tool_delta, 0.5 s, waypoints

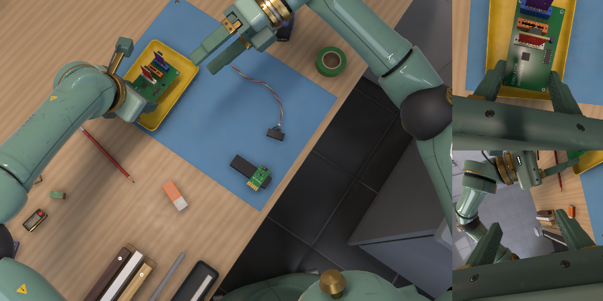R -31 732 324, -76 36 -54, 29 93 21, 76. L -171 889 322, 23 93 29, 78 0 -63, 59. Camera 938, 0 97 23, 100 0 0

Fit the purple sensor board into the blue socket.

R500500500 L489500528501500501490
